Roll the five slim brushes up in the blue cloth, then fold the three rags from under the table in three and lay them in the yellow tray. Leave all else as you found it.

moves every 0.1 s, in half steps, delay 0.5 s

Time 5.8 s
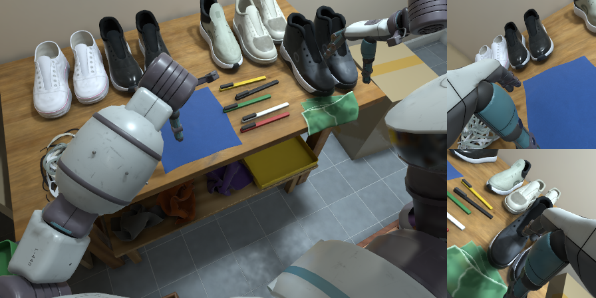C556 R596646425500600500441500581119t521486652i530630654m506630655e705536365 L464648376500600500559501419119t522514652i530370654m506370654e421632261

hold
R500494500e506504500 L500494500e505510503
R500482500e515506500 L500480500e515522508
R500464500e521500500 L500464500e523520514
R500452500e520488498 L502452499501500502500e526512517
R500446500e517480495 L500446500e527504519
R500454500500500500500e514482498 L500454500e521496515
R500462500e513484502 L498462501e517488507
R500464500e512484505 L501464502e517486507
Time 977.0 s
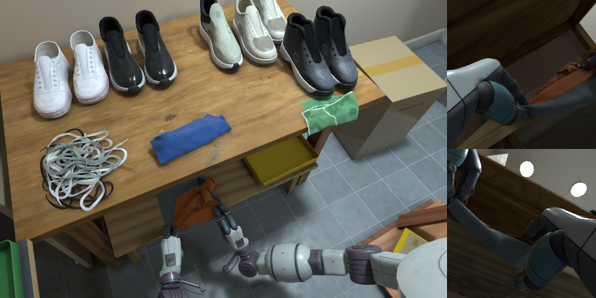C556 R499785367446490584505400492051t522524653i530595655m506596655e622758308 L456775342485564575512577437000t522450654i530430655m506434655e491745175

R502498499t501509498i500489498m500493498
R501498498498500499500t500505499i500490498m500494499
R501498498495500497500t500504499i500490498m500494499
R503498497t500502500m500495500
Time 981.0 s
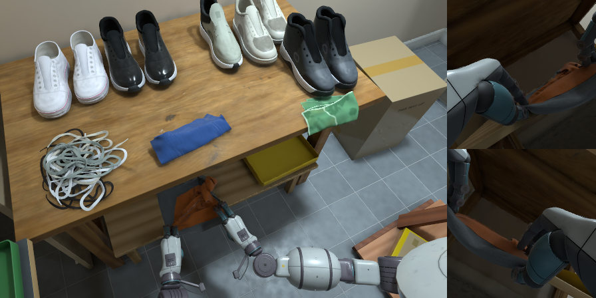C556 R502778361454552572472415544038t521529653i530587655m506588655e650763299 L456775342485564575512577437000t522450654i530430655m506434655e491745175

R496484507492500494500
R493490512
R491496519
R489502520e488496514
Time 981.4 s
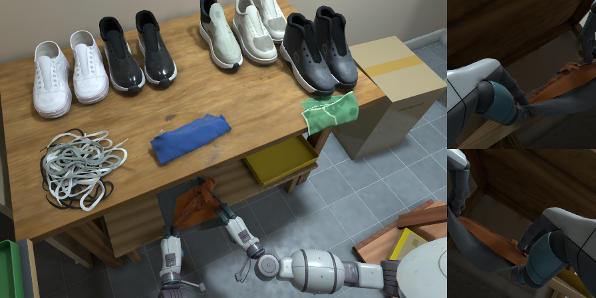C556 R503776359456558569469418549038t521529653i530587655m506588655e651764297 L456775342485564576512577437000t522450654i530430655m506434655e491745175

R489502520e488496516
R493502517e489498512
R494502514e492498507
Re495498504
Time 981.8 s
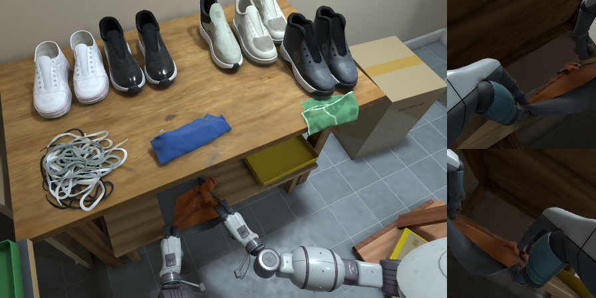C556 R502774361457561566467421551038t521529653i530587655m506588655e650764298 L456775342485564575512577437000t522450654i530430655m506434655e491745175

R499500502
hold
hold
hold
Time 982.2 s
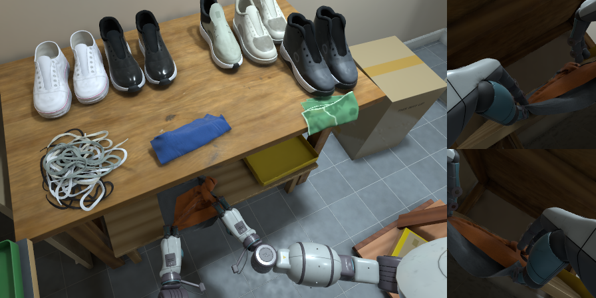C556 R500774365457561566467421551038t521529653i530587655m506588655e648763300 L456775342485564575512577437000t522450654i530430655m506434655e491745175

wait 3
R505504490501500502500t500497500i500502500m500502500
R510510478503500503500t500494500i500506500m500506500
R513516473505500503500t500491500i500509500m500509500
R512518476507502504500t500489500i500511500m500510500
R509520481510502505500t500489500i500511500m500511500
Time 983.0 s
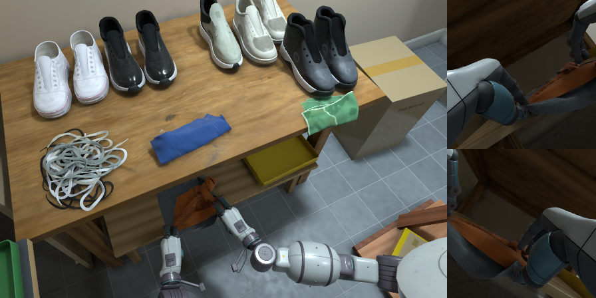C556 R500774365457561566467421551038t521529653i530587655m506588655e647763300 L456775342485564575512577437000t522450654i530430655m506434655e491745175

R507524483511500507500t500489500i500511500m500511500
R503524491513500509500t501490500i500509500m500510500
R501522496513500509500m500506500
R498522501511500507500
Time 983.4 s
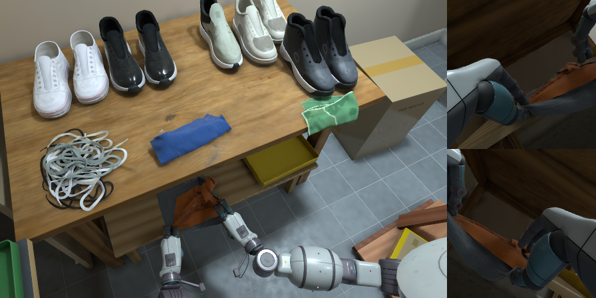C556 R502776361456559568468419549053t521522653i530595655m506595655e649764298 L456775342485564575512577437000t522450654i530430655m506434655e491745175

R499522504511500507500t500499500
R498520509513500509500
R497518509516500510500
R493514512513500509500
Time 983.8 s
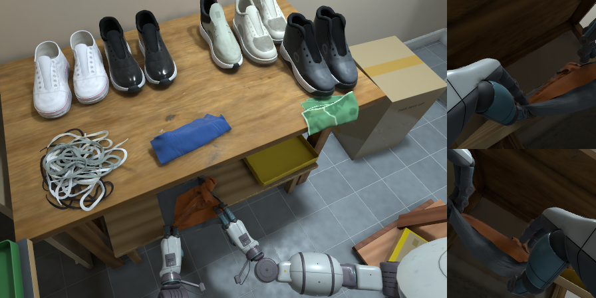C556 R503781358453550573473413542079t521509653i530608655m506608655e650764296 L456775342485564575512577437000t522450654i530430655m506434655e491745175

R492510515512500507500
R493506517512500507500
R492502521511500507500
R490500522511500507500
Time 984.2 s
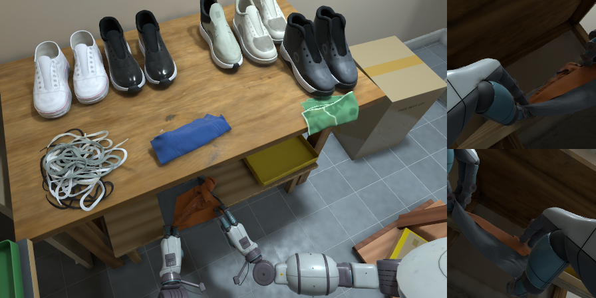C556 R503785360450538578480408532082t521507653i530609655m506609655e647763299 L456775342485564575512577437000t522450654i530430655m506434655e491745175

R488500524511500507500
R488502524511500507500
R490502524508500506500
R490498522506500505500
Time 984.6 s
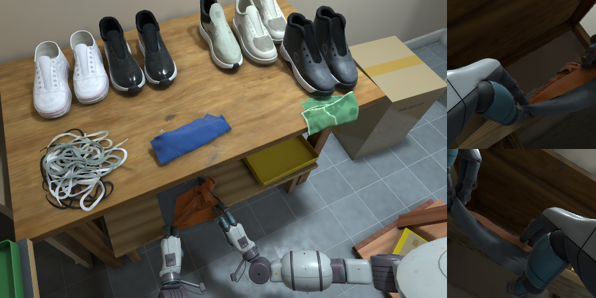C556 R501786364448528581485404524082t521507653i530609655m506609655e642762302 L456775342485564575512577437000t522450654i530430655m506434655e491745175

R489498520
R493500512502500501500
hold
hold
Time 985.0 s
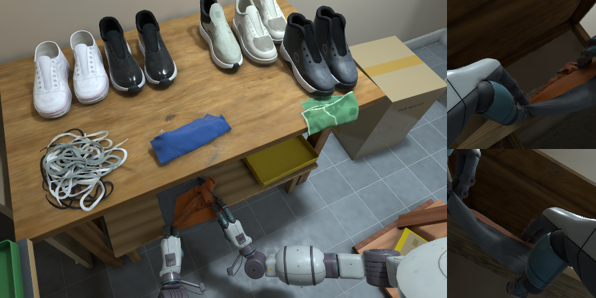C556 R499785368447520583489402517082t521507653i530609655m506609655e638761305 L456775342485564575512577437000t522450654i530430655m506434655e491745175

hold
R500486500
R500474500
R502466499
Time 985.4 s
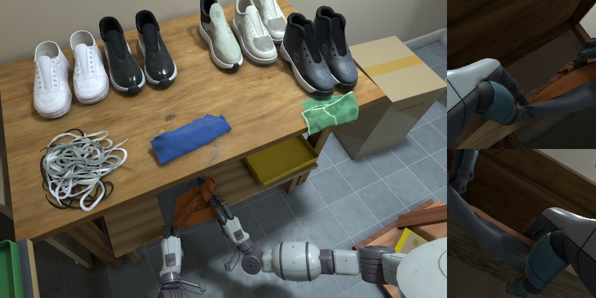C556 R497785372447517583491401514082t521507653i530609655m506609655e634760308 L456775342485564575512577437000t522450654i530430655m506434655e491745175

R503468497
R503472495497500497500
R504478493493500496500
R506486486489500493500
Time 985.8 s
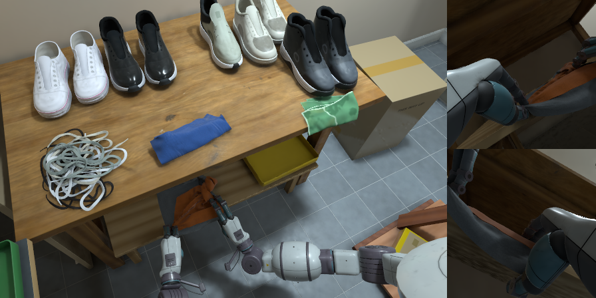C556 R497782372447517583491401514082t521507653i530609655m506609655e635760308 L456775342485564576512577437000t522450654i530430655m506434655e491745175

R507492481487500491500
R509492481484500490500
R507490483486500489500
R505496488492500494500
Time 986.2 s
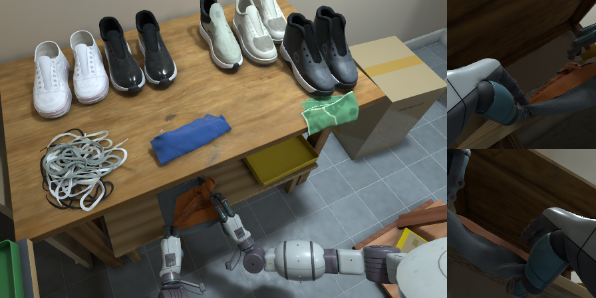C556 R498777371447519583490402516082t521507653i530609655m506609655e638760308 L456775342485564576512577437000t522450654i530430655m506434655e491745175

hold
hold
hold
hold
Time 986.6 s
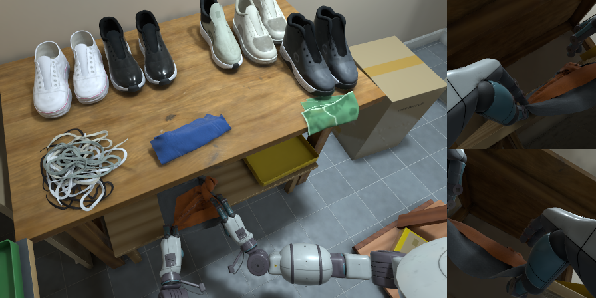C556 R499775367449531580483405526082t521507653i530609655m506609655e643762304 L456775342485564576512577437000t522450654i530430655m506434655e491745175

R500500500
Rt500503500i500498500m500498500
R500500500497500497500t500506500i500495500m500494500
R501498498494500495500t500510500i500492500m500491500
R501498498493500496500t500511500i500490500m500489500
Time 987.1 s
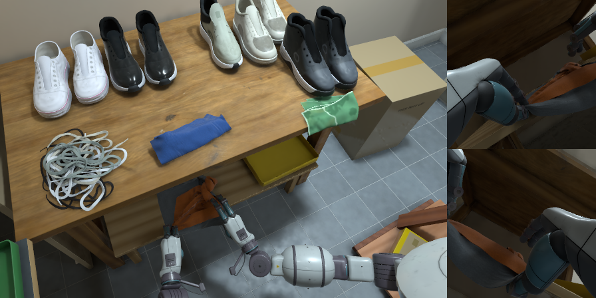C556 R500775366449534579482406528082t521507653i530609655m506609655e645762302 L456775342485564575512577437000t522450654i530430655m506434655e491745175

R501498498493500496500t500511500i500489500m500489500
R499500498493500496500t500510500i500489500m500489500
R501498498494500495500t500509500i500489500m500489500
R501498498494500495500t500509500i500489500m500489500
R500500500494500495500t500509500m500494500
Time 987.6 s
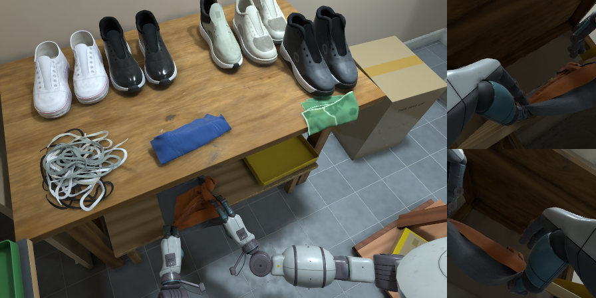C556 R500775365450538578480407532064t522516653i530601655m506600655e646763301 L456775342485564576512577437000t522450654i530430655m506434655e491745175

R500500500493500496500t500509500i500494500m500494500
R500498500493500496500t500500499i500497499m500498499
R500498500494500495500t500505499i500493499m500495499
R500498500495500497500t501511497i500490497m500494498
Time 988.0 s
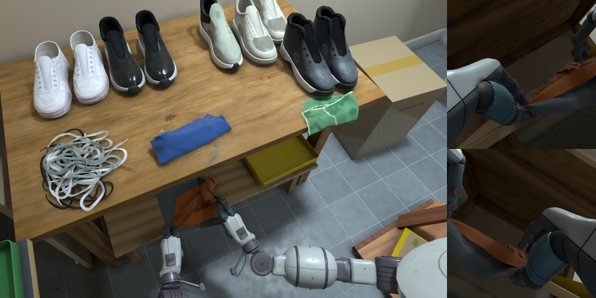C556 R500775365452543576477410536039t522527653i530587655m506586655e647763299 L456775342485564575512577437000t522450654i530430655m506434655e491745175

R500500500493500498500t501515496i500489497m500493498
R500498500493500496500t499497501i500504501m500501501
R501498502494500495500t499494502i500507503
R501498502494500495500t499498501i500503501m500501501e502498506
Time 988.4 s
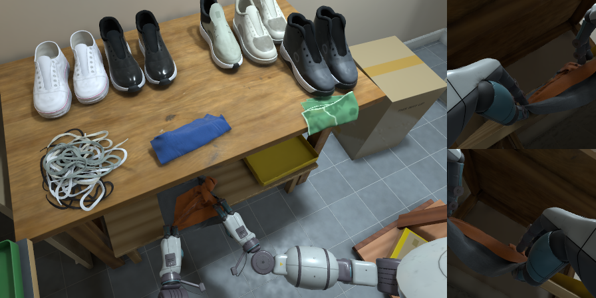C556 R500775365453548574474412540028t522533653i530581654m506581654e647763298 L456775342485564576512577437000t522450654i530430655m506434655e491745175

R500500500494500495500t500499501i500502501m500501501
R500498500494500495500m500501500
R501498498493500496500
R501498498493500496500i500501500
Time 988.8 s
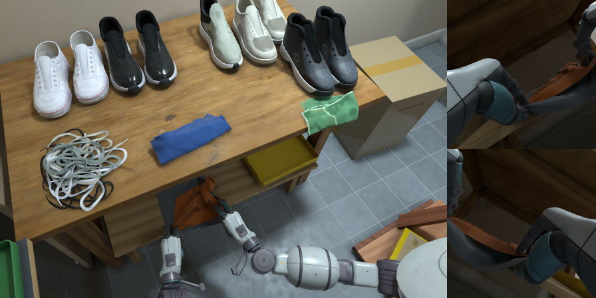C556 R500775365454553571472415545020t522537652i530577654m506578654e647764297 L456775342485564576512577437000t522450654i530430655m506434655e491745175

R501498498493500496500
R500500500494500495500
R500500500
hold
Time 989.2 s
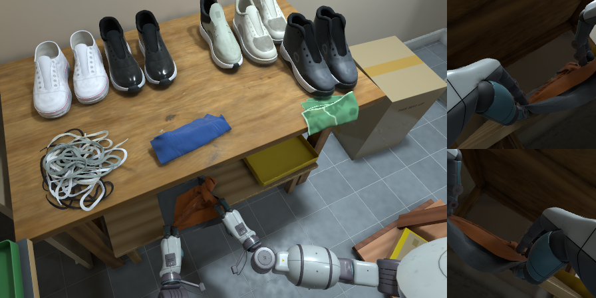C556 R500775365456557569469418548022t521537653i530579655m506579654e648764298 L456775342485564575512577437000t522450654i530430655m506434655e491745175

hold
hold
Rt500503500i500497500m500498500
R498498501t500506500i500494500m500495500
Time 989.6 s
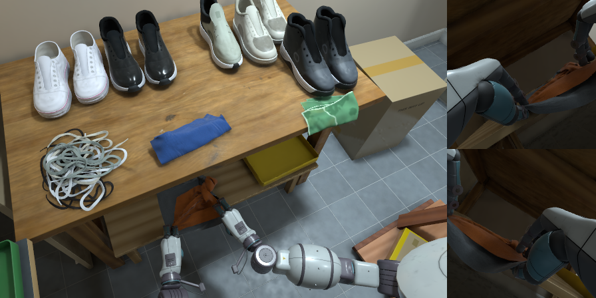C556 R501775364457561567467421552023t521536653i530579655m506579654e648764297 L456775342485564575512577437000t522450654i530430655m506434655e491745175

R498498501498500499500i500494500
Rt500505500i500494500m500495500
R500500500495500497500t500505500i500494500m500495500
Rt500505500i500494500m500495500
R502500499498500499500t500505500i500493500m500495500
R504502499t500505500i500493500m500495500
R502502499t500506500i500493499m500495500
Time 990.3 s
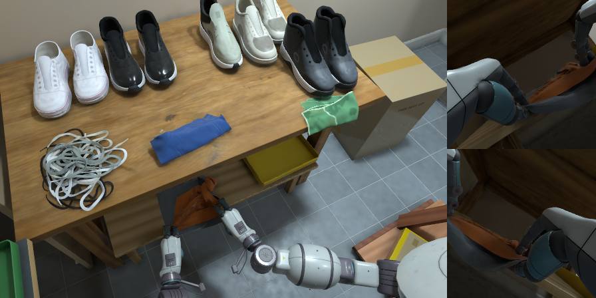C556 R500775364458562566467422552012t522542653i530574655m506575654e647764297 L456775342485564575512577437000t522450654i530430655m506434655e491745175

Rt500507499m500494499
Rt500504498m500493499
Rt500507498i500494498m500498499
Rt500514496i499491497m501497498
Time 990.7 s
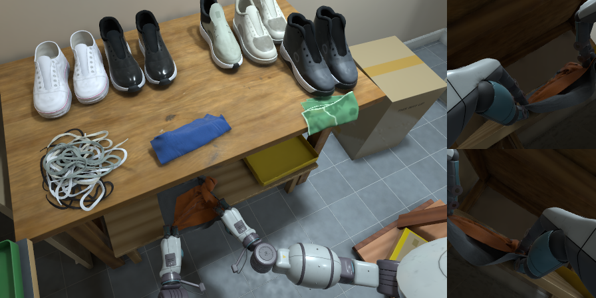C556 R501775364458564565466423554002t522546654i530568655m506570655e647764297 L456775342485564575512577437000t522450654i530430655m506434655e491745175

Rt501521494i499487495m501495497
Rt502524492i499484494m501493496
hold
hold
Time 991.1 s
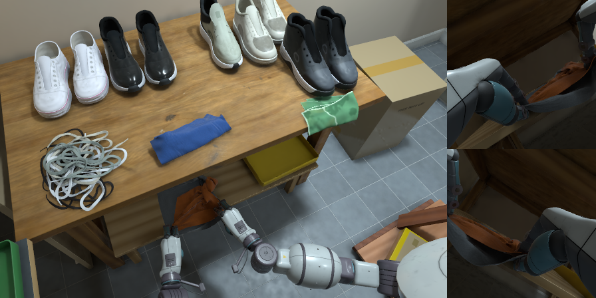C556 R501775364458564565466423554000t522545655i530565656m505566655e647764297 L456775342485564575512577437000t522450654i530430655m506434655e491745175

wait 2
R501490498 L502490499
R501480496 L502480499
R503466495498500499500 L502466499498500499500
R503458495e502498508 L501458498
R505454494e502498512 L503454497
R505456494e501498510 L505456496
R507456496499500498500 L506456498498502501500
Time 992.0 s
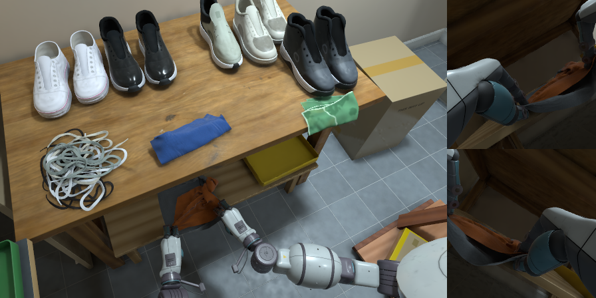C556 R501774364458564565466423554000t522546655i531564655m506564654e647764296 L457774342485564575512577437000t522450654i530430655m506434655e491744175

R507454496 L508456498
R509456495 L510456497
R509456495498500501500e503496510 L511456495499500498500
R511456497e503496511 L511456495
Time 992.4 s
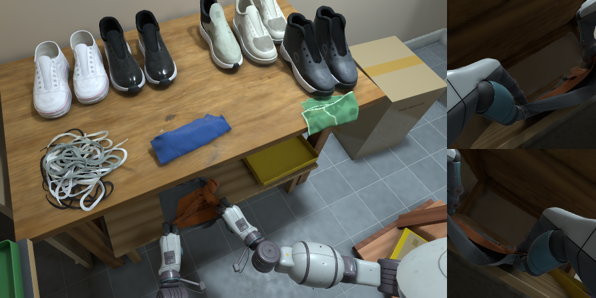C556 R502766363459565564465424555000t522546655i531564655m506563653e648764298 L457766342486565575512576436000t522450654i530430655m506434655e488742173

R511456497e501496510 L511456497
R513458496e500498508 L511458497498500501500
R514456498499500498500e501496510 L513458496
R516458497e503496510 L515458495
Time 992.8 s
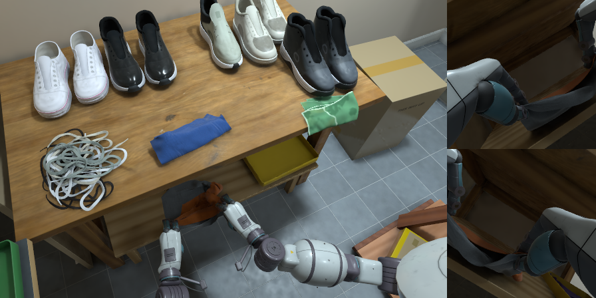C556 R503756361459566563464425555000t522546655i531564655m506563653e649763299 L459756341486566574512575435000t522450654i530430655m506434655e484738170

R518460497m500497499e505496509 L518460497
R522462498e509496508 L522462498
R522460498e509496510 L524462497
R524462497e509496510 L524462497
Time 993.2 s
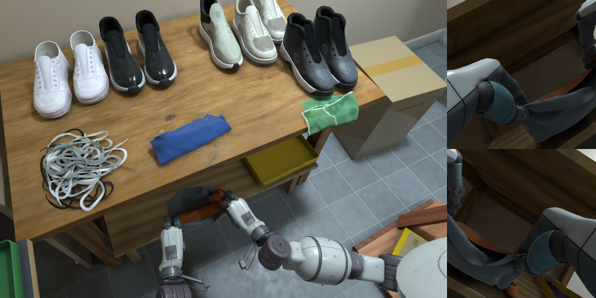C556 R506748360459566563464425556000t522546655i531564655m506563653e649763301 L461748340486566573512575435000t522450654i530430655m506434655e482736169

R524462497e511496509 L522462498
R527464498e511496509 L525462499
R527464500e514494511 L527464500
R530466503e516494512 L530468502
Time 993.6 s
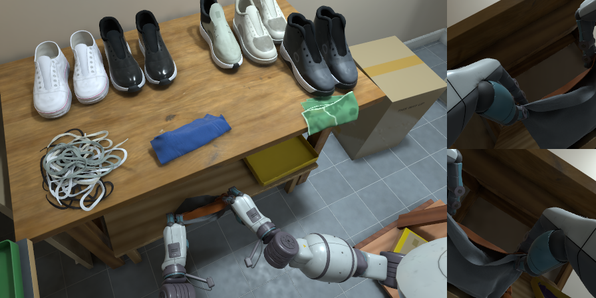C556 R510738360460567563464426556000t522546655i531564655m506562653e651762303 L466738339486567573512574434000t522450654i530430655m506434655e481735168

R531468505e518494511 L533468505e499506511
R533474507e522494512 L535474506e501510516
R534478509e527492513 L534476509e506514519
R529482508500502500500e522492510 L528482508e507514517
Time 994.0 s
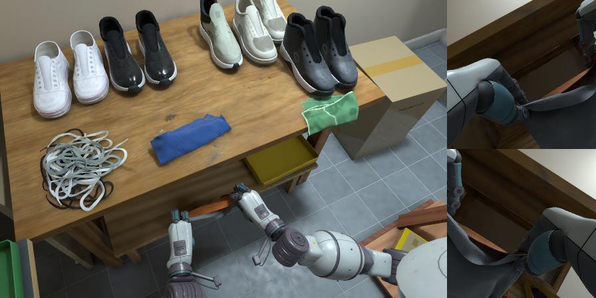C556 R515731359460567563464426556000t522546655i531564655m506562653e653761305 L470731338486567573512575434000t522450654i530430655m506434655e481735168

R521488506e516494506 L521488506e504510513
R510496505 Le502506508
R502498501 L502498501
hold
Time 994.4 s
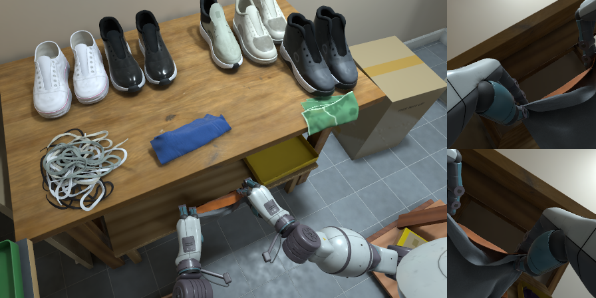C556 R523724360460567563464425556000t522546655i531564655m506562653e659759308 L478724339486567573512574434000t522450654i530430655m506434655e482737172

hold
R500500500
hold
hold
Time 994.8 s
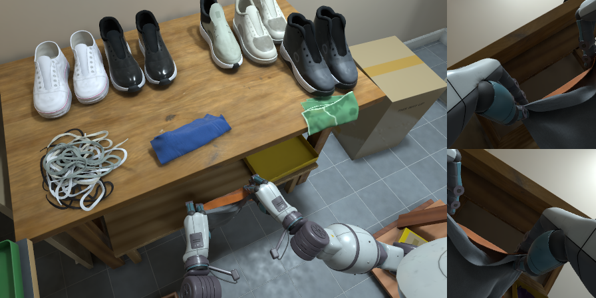C556 R526722361460567563464426556000t522546655i531564655m506562653e661759309 L482722340486567573512575434000t522450654i530430655m506434655e483739174

hold
hold
hold
hold
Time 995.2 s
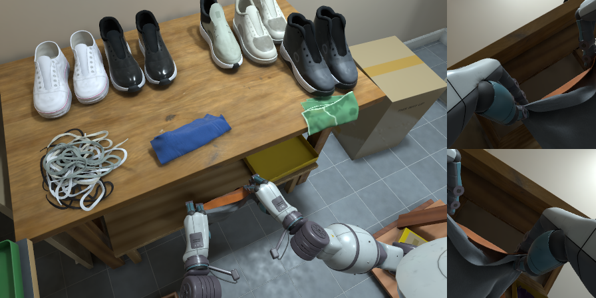C556 R526721361460567563464425556000t522546655i531564655m506562653e661759309 L482722340486567573512575434000t522450654i530430655m506434655e483739174

hold
hold
hold
hold
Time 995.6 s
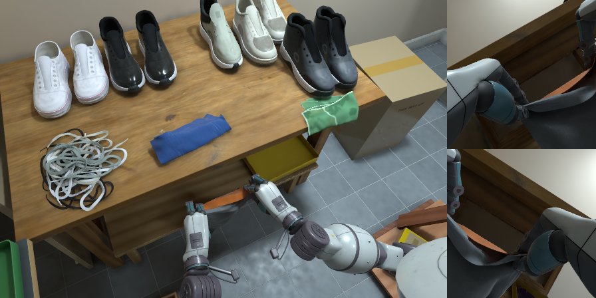C556 R526721361460567563464425556000t522546655i531564655m506562653e661759309 L482722340486567573512575434000t522450654i530430655m506434655e483739174

hold
hold
hold
hold
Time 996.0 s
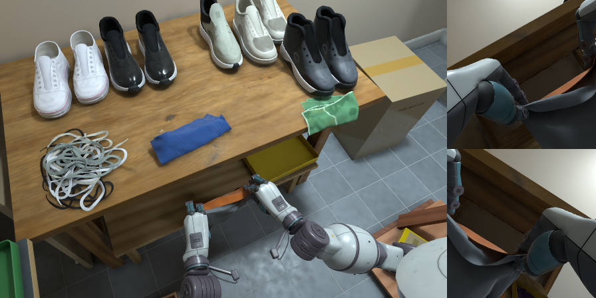C556 R526721361460567563464425556000t522546655i531564655m506562653e661759309 L482722340486567573512575434000t522450654i530430655m506434655e483739174

hold
hold
hold
hold
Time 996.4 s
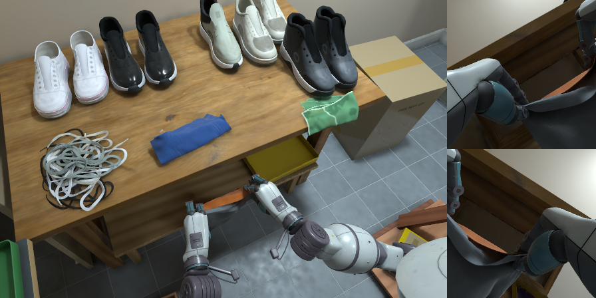C556 R526721361460567563464425556000t522546655i531564655m506562653e661759309 L482722340486567573512575434000t522450654i530430655m506434655e483739174

hold
hold
hold
hold
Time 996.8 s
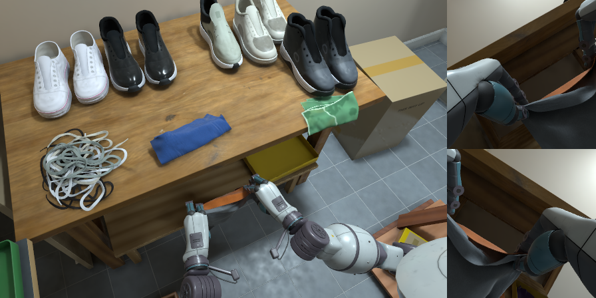C556 R526721361460567563464425556000t522546655i531564655m506562653e661759309 L482722340486567573512575434000t522450654i530430655m506434655e483739174

R494514508501500502500 L494512508
R487528519503500503500 L487528519504500501500
R477544528505500503500 L478544530506500500500
R470550534507498504500e501500498 L473552535509500502500
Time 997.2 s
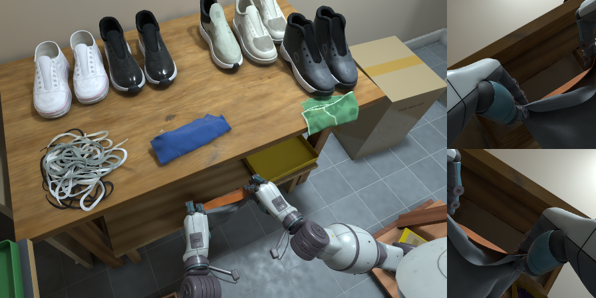C556 R526721361460567563464425556000t522546655i531564655m506562653e661759309 L482722340486567573512575434000t522450654i530430655m506434655e483739174

R468552539508498506500e498498499 L468552539509500503500
R467548543511500507500e491500498 L465548542511500503500
R462542547511500507500 L462542547513500502500
R460538549513500509500 L460538549515500502500
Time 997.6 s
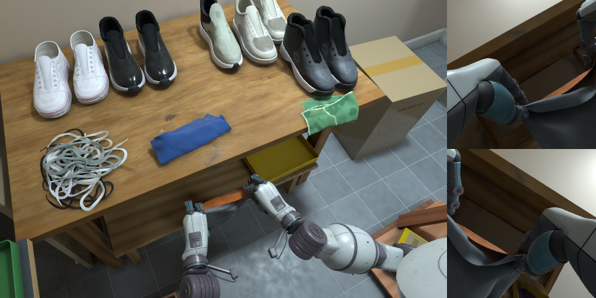C556 R525724363459566564465425556000t522546655i531564655m506562653e661759308 L480724342486566574512575435000t522450654i530430655m506434655e484740175

R462532553513500509500 L460532554516498504500
R462528555513498509500e469498509 L462528555516498504500
R463520559513498509500e468494520 L463520559513500502500
R466514560513500509500e465492523 L464512561513500502500
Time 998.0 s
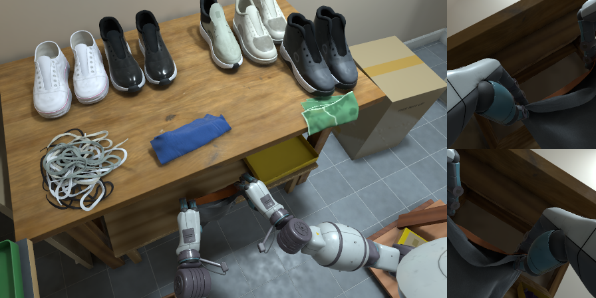C556 R517735372457559568468419550000t522546655i531564655m506562653e659760307 L473736352485559579511580442000t522450654i530430655m506434655e489747183

R466506562511500507500 L466506562513500502500
R469504565511500507500 L469506564513500502500
R469502565511500509500 L469502565514500504500
R469502565511500507500e463482538 L468502566513498502500
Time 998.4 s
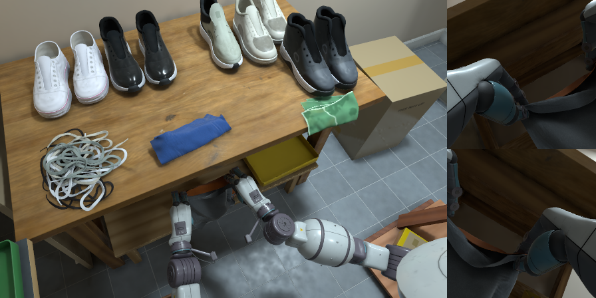C556 R510741383454551572472414543000t522546655i531564655m506562653e654760308 L465741362484551585509586450000t522449654i530430655m506434655e493752192

R469496565511498507500e464476546 L467496564511498503500
R469492564510498505500e461474545 L469492564509500503500
R468486562507500504500e461472543 L469486564509500502500
R469482564506500505500 L471482563506500500500
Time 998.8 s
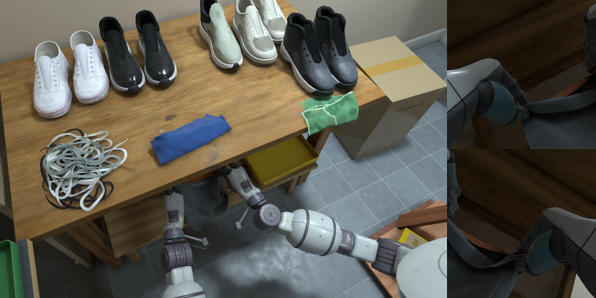C556 R503742397451542577477409535000t522546655i531564655m506562653e646758313 L458743376484542589508591459000t522449654i530430655m506434655e493754207

R471480563506500505500 L471478563507500502500
R470478561505500503500 L470476561507500502500
R470472559505500503500 L470474561506500500500
R472468561 L470468559504498501500
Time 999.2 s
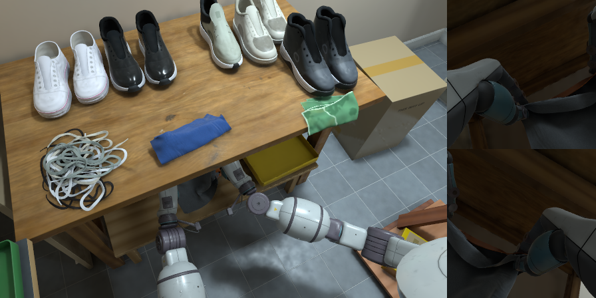C556 R496741411449533579482406528000t522546655i531564655m506562653e637753321 L452742390483533593506594467000t522449654i530430655m506434655e492755223

R474466558502500501500 L472466559502498501500
R475466556502500501500 L475466556502500501500
R480472544502500501500 L480472544
R486482531 L486480529502500499500
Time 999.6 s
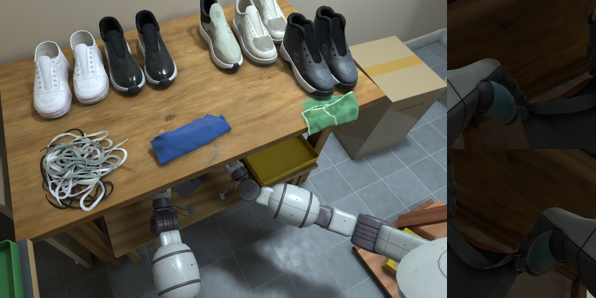C556 R490737425448528581485404523000t522546655i531564655m506562653e629747331 L446737404483528594505596473000t522449654i530430655m506434655e490751239

R492492515 L492490515
hold
hold
hold
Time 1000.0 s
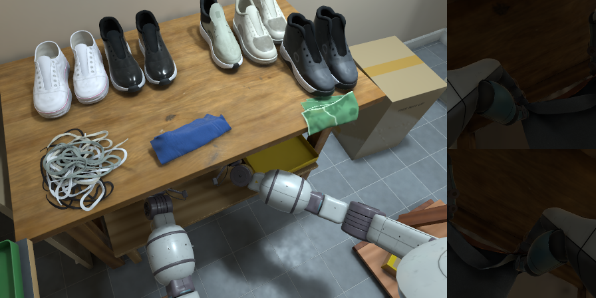C556 R484729439448525582487403521000t522546655i531564655m506562653e619737340 L439729418482524595504597476000t522449654i530430655m506434655e485744255

hold
hold
hold
hold
